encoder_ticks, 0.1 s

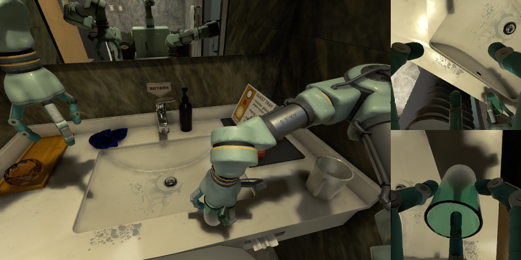R joints 107 33 -105 138 -119 89 119, 353 -109 63, 13 5 -99, -77 64 -7, 50, tips 0 -33 146, 30 17 146, -28 17 146. L joints 127 40 -110 89 -101 117 -13, 498 249 253, 0 0 -100, 94 -33 0, 88, tips 0 52 147, 45 -26 147, -45 -26 147. Torso joints 251. Base. Head -10 36. Camera 112 -15 502, 79 -14 -59, -17 -98 0
3271,2421,850,3624,699,3058,3396,50,0,-33,146,30,17,146,-28,17,146,3499,2501,796,3065,894,3384,1902,88,0,52,147,45,-26,147,-45,-26,147,251,0,0,2048,1935,2457

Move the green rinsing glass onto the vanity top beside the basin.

3268,2420,848,3624,694,3057,3398,37,0,-34,146,31,17,146,-29,17,146,3498,2501,796,3065,894,3384,1902,88,0,52,147,45,-26,147,-46,-26,147,251,0,0,2048,1935,2458
